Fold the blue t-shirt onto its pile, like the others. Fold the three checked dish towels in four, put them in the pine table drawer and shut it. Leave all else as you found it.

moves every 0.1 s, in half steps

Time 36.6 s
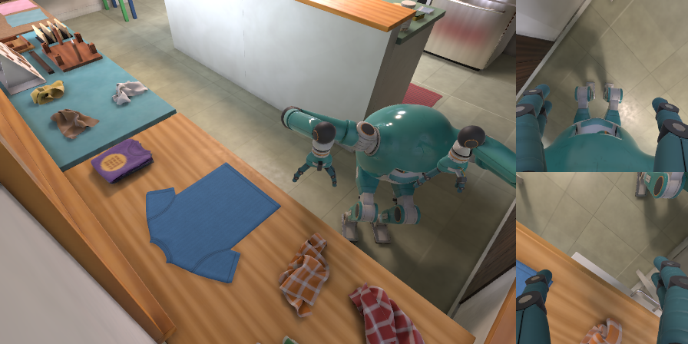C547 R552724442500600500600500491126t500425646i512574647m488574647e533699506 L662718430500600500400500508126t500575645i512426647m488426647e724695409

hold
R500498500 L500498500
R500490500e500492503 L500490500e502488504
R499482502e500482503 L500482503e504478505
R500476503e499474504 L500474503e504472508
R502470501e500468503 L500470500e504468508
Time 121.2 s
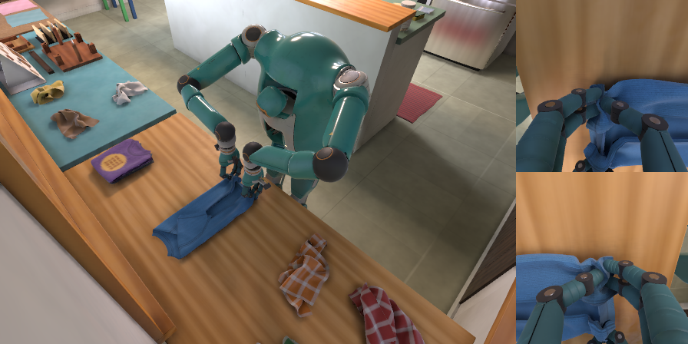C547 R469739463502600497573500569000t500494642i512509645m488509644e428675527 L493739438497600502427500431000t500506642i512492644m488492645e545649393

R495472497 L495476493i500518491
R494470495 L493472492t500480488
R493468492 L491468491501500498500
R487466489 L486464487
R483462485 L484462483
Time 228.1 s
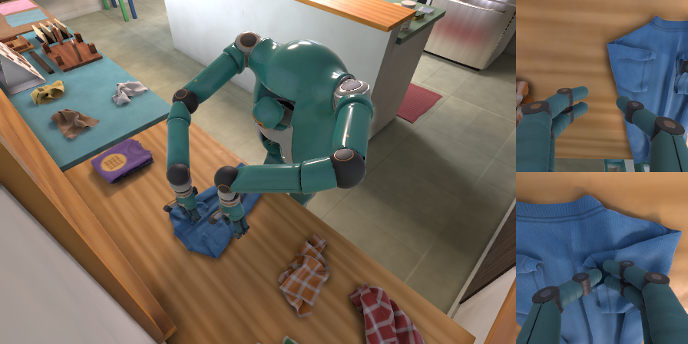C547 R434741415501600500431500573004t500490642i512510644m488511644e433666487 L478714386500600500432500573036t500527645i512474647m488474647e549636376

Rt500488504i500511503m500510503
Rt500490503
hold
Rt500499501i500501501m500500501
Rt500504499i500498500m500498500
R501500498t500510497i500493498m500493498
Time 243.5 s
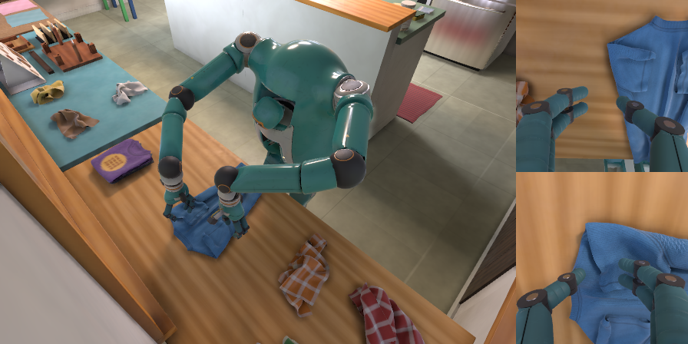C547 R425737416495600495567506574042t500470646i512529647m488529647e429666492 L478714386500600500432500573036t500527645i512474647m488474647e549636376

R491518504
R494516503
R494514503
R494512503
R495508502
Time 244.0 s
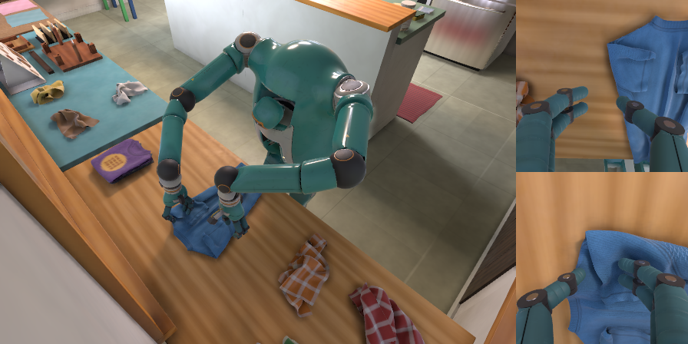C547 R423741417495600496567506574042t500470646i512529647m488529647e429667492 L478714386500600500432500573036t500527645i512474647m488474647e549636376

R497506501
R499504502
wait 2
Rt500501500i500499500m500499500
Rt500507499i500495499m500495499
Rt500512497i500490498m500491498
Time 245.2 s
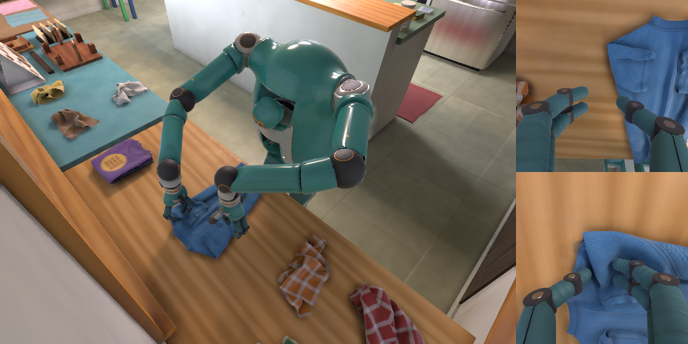C547 R423741417495600495567506574028t500477645i512522646m488522646e429668493 L478714386500600500432500573036t500527645i512474647m488474647e549636376

R503502504t500499501
R503502504t500506498i500496499m500496499
R504500505t500516495i500489497m500489497
R504500505t500525490i500481494m500481494
R504500505t500525488i500479492m500480492
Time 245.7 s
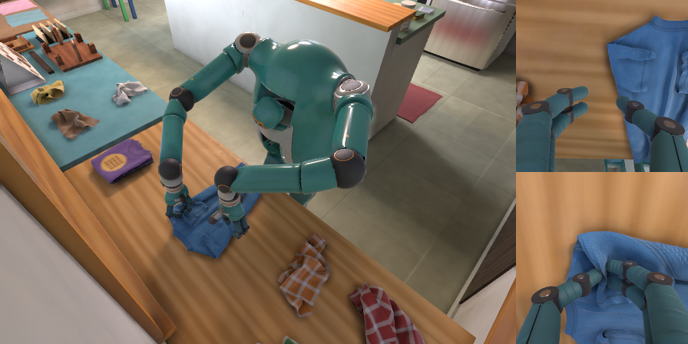C547 R424742419495600495567506574000t500495639i512510643m488510642e428668494 L478714386500600500432500573036t500527645i512474647m488474647e549636376

R504502505t500516492m500485494
R504502505t500508497i500491497m500491498
R504500505t500505499i500493499m500494499
R504500505t500507498i500491498m500492498
R504500505t500509497i500490497m500491497
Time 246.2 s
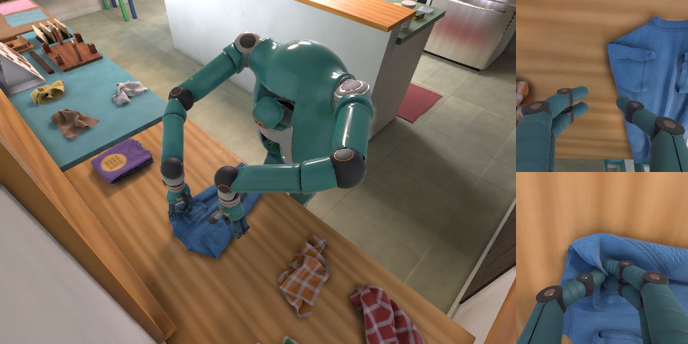C547 R425742420495600495567506574000t500495640i512508644m488508644e427668495 L478714386500600500432500573036t500527645i512474647m488474647e549636376

R504500505t500511495i500489495m500490496
R503500504i500489495m500489496
R503502504t500513493i500486494m500487494
R503502504t500517490i500483492m500484492
R503500504m500484493
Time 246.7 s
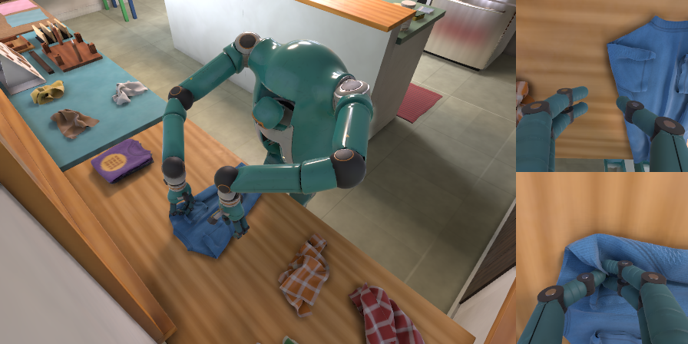C547 R426742421495600495567506574000t500496641i512508644m488507644e427669496 L478714386500600500432500573036t500527645i512474647m488474647e549636376

Rt500516491i500484493m500485493
Ri500485493m500486493
Rt500517490i500483492m500484492
Rt500519489i500482491m500483492
Rm500483491
Rt500519488i500481490
Rt500520488m500482491
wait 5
R505492496
R507484492
R507480490
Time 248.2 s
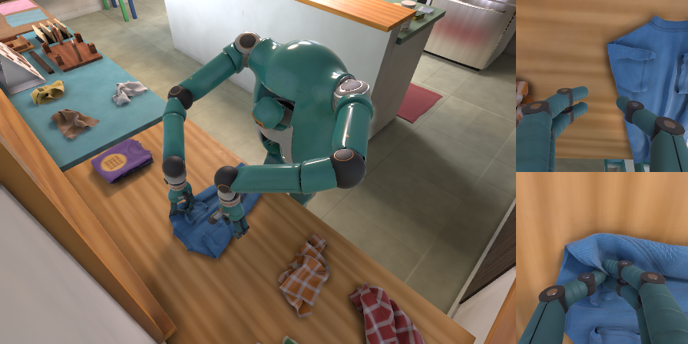C547 R427740420495600496567506574000t500496641i512508645m488507645e426668496 L478714386500600500432500573036t500527645i512474647m488474647e549636376

R507480490
R507478490
R507480492
R505490496
hold
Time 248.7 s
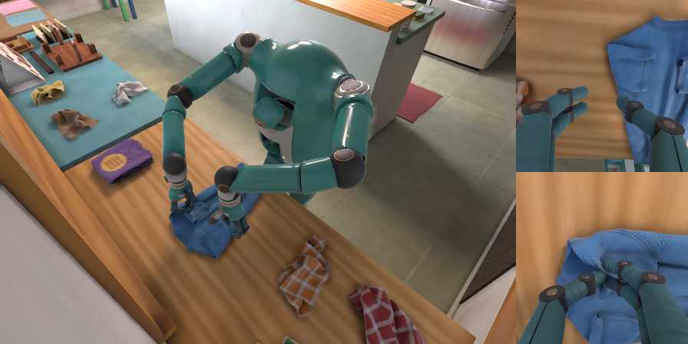C547 R428735418495600495566506574000t500496641i512508645m488507645e427665494 L478714386500600500432500573036t500527645i512474647m488474647e549636376

R498500499
hold
hold
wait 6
L498500499500498500500i500499500
L491504500500486500500
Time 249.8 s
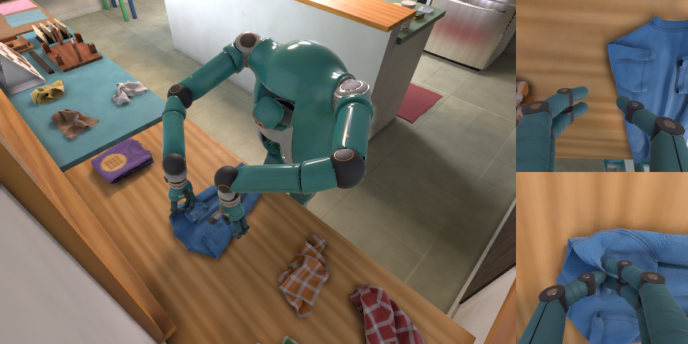C547 R428735418495600495567506574000t500496641i512508645m488507645e427665494 L478714385500600500431500573036t500527645i512474647m488474647e549636376

L482508499499474502500t500501500m500499500
R500500500 L479510498499468502500
L477510497499466502500t500501500i500499500m500499500
L479510498499466502500
L480510498501466503500t500501500i500499500m500499500
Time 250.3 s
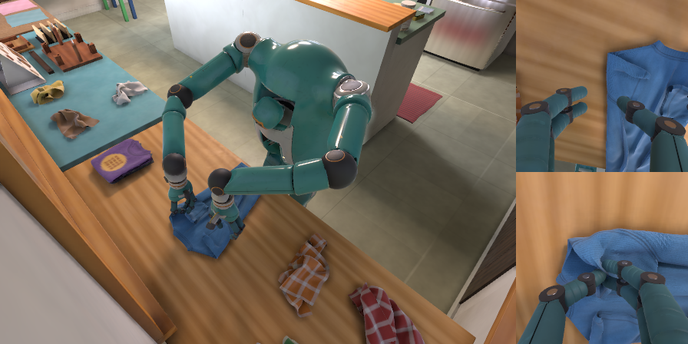C547 R428735418495600496567506574000t500496641i512508645m488507645e427665494 L473716385499600500414499550038t500528645i512473647m488473647e544638378

L480510498501466503500
L480512498499468502500t500501500i500499500m500499500
L480512498499468502500
L482512499499466502500t500501500i500499500m500499500
L482514499499466502500
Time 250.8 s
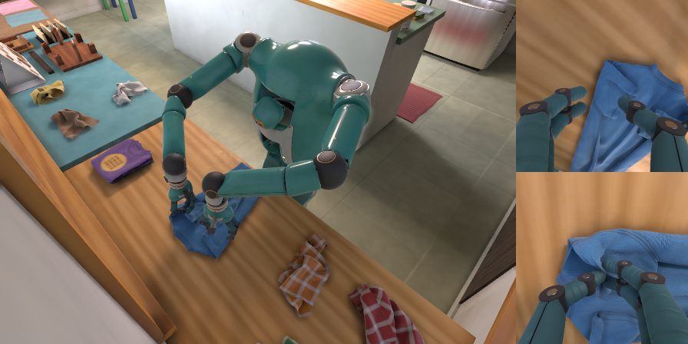C547 R428735418495600495567506574000t500496641i512508645m488507645e427665494 L467720385497600499402498521040t500529645i512472647m488472647e540640379

L482514499499468502500t500501500i500499500m500499500
L484514500499468502500m500499500
L484516500499466502500t500501500i500499500m500499500
L484516500499466502500m500499500
L484516500499468502500t500501500i500499500m500499500
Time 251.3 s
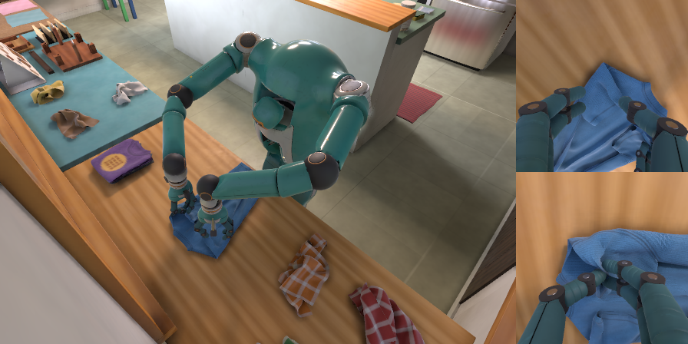C547 R428735418495600495567506574000t500496641i512508645m488507645e427665494 L463724385497600497401496489042t500530645i512471647m488471647e535643381

L486516501499468502500
L487516502501466503500
L487516502501468503500
Ri500480490 L486516501501472503500
L486518501501472503500e484504509
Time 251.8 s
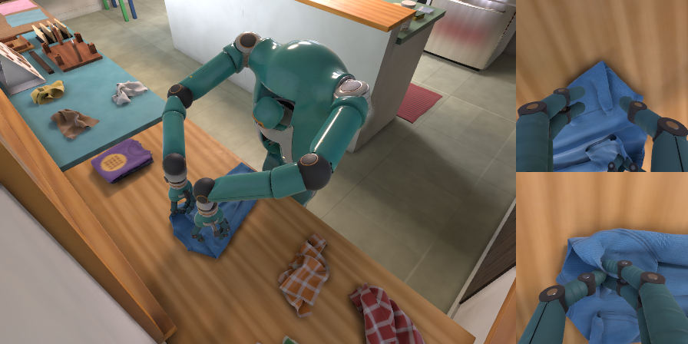C547 R428735418495600495567506574000t500496641i512508645m488507645e427665494 L459728385496600496408495460043t500531645i512471647m488470647e532646383

L487518502499472502500e485504510
L489518503499472502500
L489522503501472503500
L489522503501472503500
L492520502501472503500
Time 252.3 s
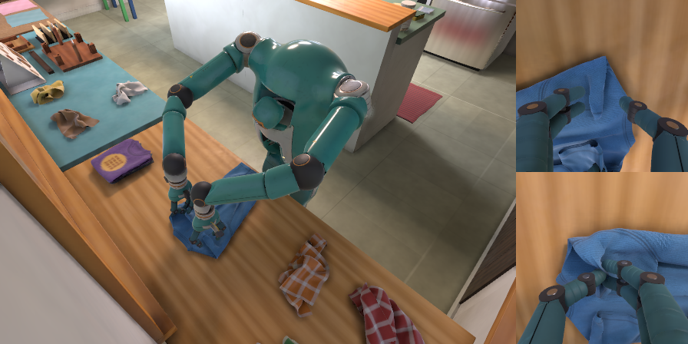C547 R428735418495600496567506574000t500496641i512508645m488507645e427665494 L456733386495600496421493439043t500531645i512471647m488470647e528649386

L495512502
L497504501500496500500
hold
hold
L498508504
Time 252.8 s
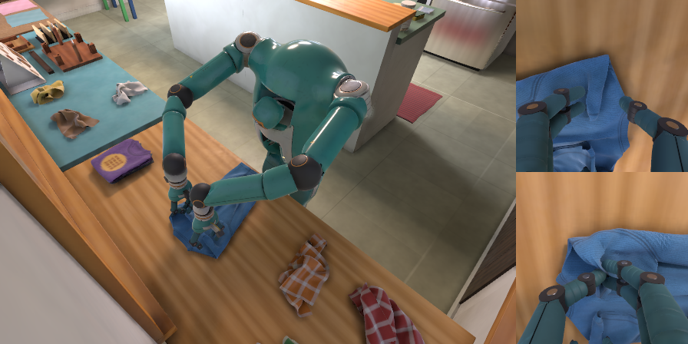C547 R428735418495600495567506574000t500496641i512508645m488507645e427665494 L455735386495600495427493432043t500531645i512471647m488470647e527650386

L496516507
L498520508
L496518507
L498516508
L498514508
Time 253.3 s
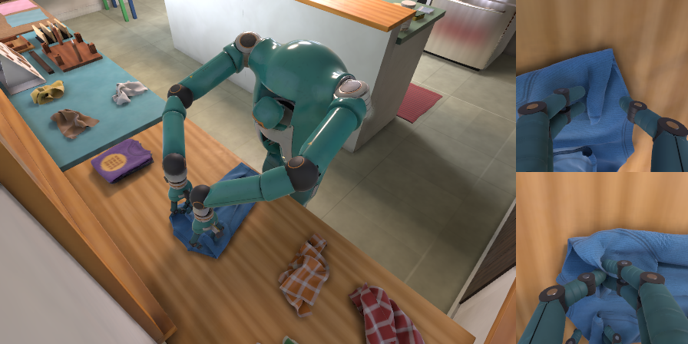C547 R428735418495600495567506574000t500496641i512508645m488507645e427665494 L454740388495600495427493432043t500531645i512471647m488470647e526653388

L500510504
L501508503t500499500i500501500m500501500
L501504503t500495499i500504499m500504499
L503502504t500497500i500503500m500503500
L503502504t500494499i500505499m500505499
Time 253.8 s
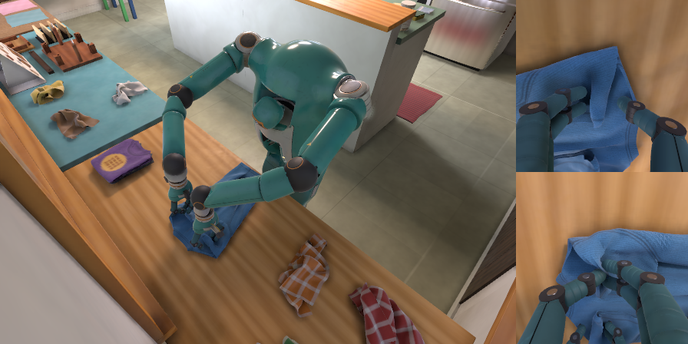C547 R428735418495600495567506574000t500496641i512508645m488507645e427665494 L454741389495600495427493432037t500528645i512473646m488473646e526654388

L503502504t500487497i500511498m500511498
L503500504t500498500i500502500m500501500
L504500502t500492498i500507499m500507499
L504500502t500503502i500499501m500499501
L505502503t500496500i500503500m500503500
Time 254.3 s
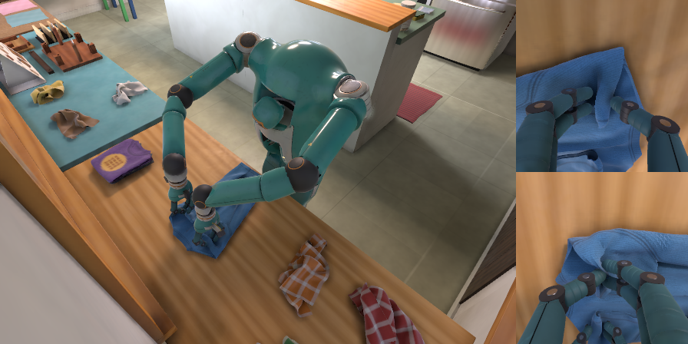C547 R428735418495600495567506574000t500496641i512508645m488507645e427665494 L455742390495600495427493432021t500519644i512481645m488480645e526654388

L504502505t500502502i500499501m500500501
L504500505t500495498i500504499m500504499
L504500505t500484493i500513496m500512496
L504500505t500474487i500520492m500520492
Lt500477489i500519493m500519493
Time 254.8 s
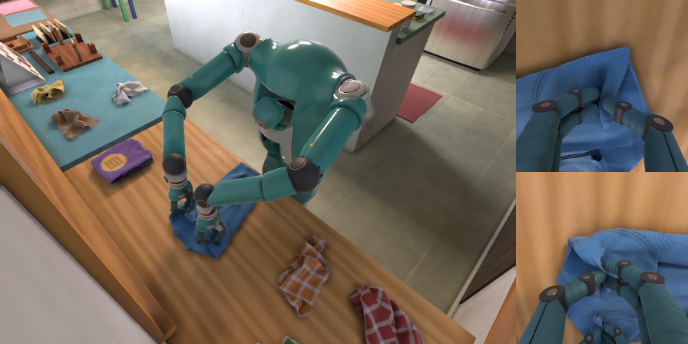C547 R428735418495600495567506574000t500496641i512508645m488507645e427665494 L457742391495600495427493432000t500505639i512492642m488491642e527653387

L504500502i500514495m500514495
L504500502t500487494i500513495m500512496
L503500504t500486493i500514494m500512495
L503500504t500485492i500515493m500513494
L504500502t500486493i500514494m500512495
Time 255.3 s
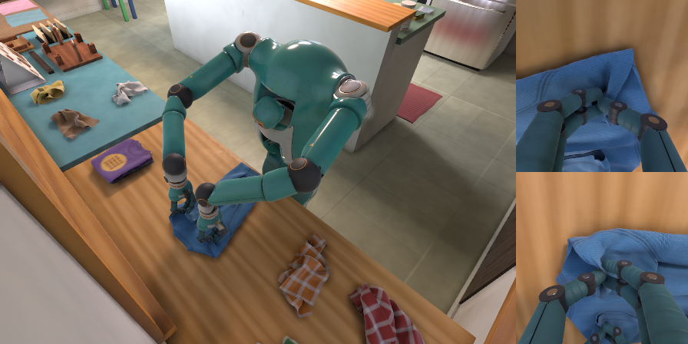C547 R428735418495600495567506574000t500496641i512508645m488507645e427665494 L457742392495600495427493432000t500503640i512492644m488494643e528653387

Lt500488494i500513495m500511496
Lt500490495i500512495m500509496
Lt500487493i500514494m500511495
Lm500512495
L501502503t500484491i500516492m500514493
Lt500482489i500518491m500516492
L502500501
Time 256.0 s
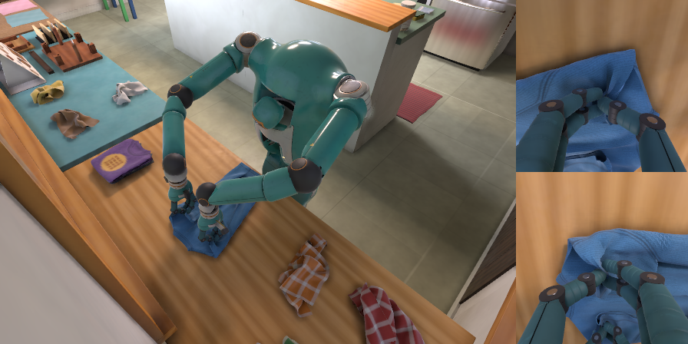C547 R428735418495600495567506574000t500496641i512508645m488507645e427665494 L458742392495600495427493432000t500503641i512493645m488496643e528653386

Lt500482489i500519491
Lt500481489
hold
Lm500514492
Lt500481488i500520490m500515492
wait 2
Lt500480488
hold
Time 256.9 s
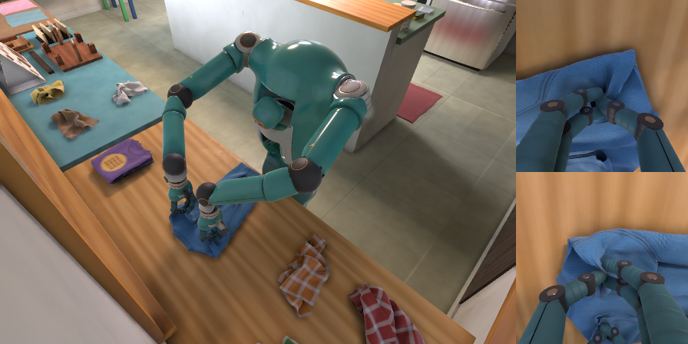C547 R428735418495600495567506574000t500497641i512508645m488507645e427665494 L458742392495600495427493432000t500501641i512493645m488502641e528653386

Li500520490
Lm500511494
Li500521490
hold
Lt500481488
L501494498i500521489
L502484496
L501478494m500512494
L503476495
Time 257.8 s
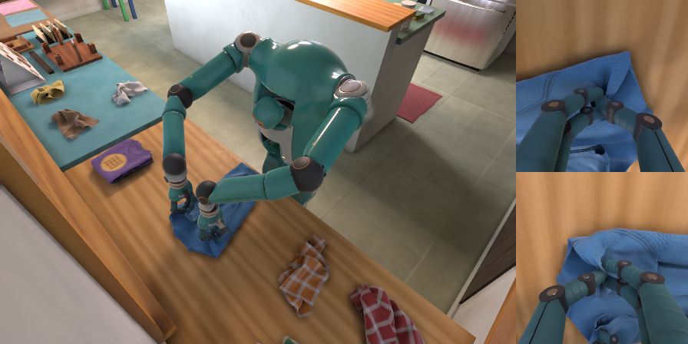C547 R428735418495600495567506574000t500497641i512508645m488507645e427665494 L458738391495600495427493432000t500501641i512494645m488502642e529651386

L503476495
L503476495t500480487
L502484496m500512493
L501492498
Li500522489
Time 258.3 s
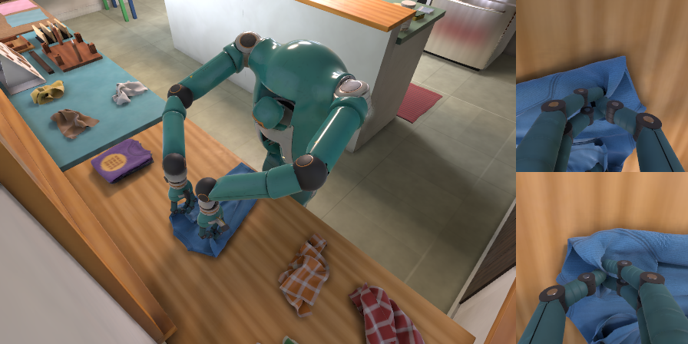C547 R428735418495600495567506574000t500497641i512508645m488507645e427665494 L459734390495600495427493432000t500501641i512494645m488502642e530648384

hold
hold
hold
hold
hold
hold
hold
L500500500
hold
hold
Lm500513493
Lt500480487
Li500521488
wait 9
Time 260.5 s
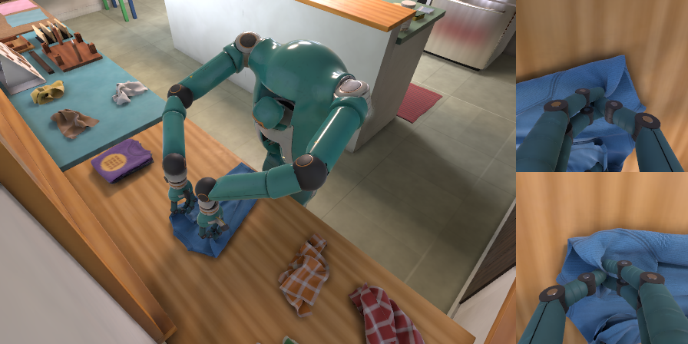C547 R428735418495600495567506574000t500497641i512508645m488507645e427665494 L459734390495600495427493432000t500499641i512495646m488501643e530648384

R502490496 L507494492502498501500
R505480496498500499500 L513488484
R507476492496500498500 L518486480503500504500
R507480490496500498500 L517486482
R508482489 L516488484504500502500
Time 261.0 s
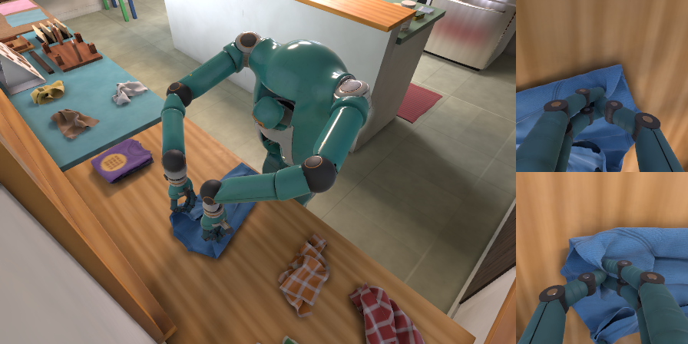C547 R430730416497600493567507574000t500497641i512508645m488507645e427663494 L462731386493600497428493431000t500499641i512495646m488501643e535646382

R509486487496498498500 L516490484504500502500
R510490485 L516496484504500502500
R512494486497500496500 L515496485504500502500
R512496482 L515498485503500504500
R514500478496500498500 L514500483503500504500
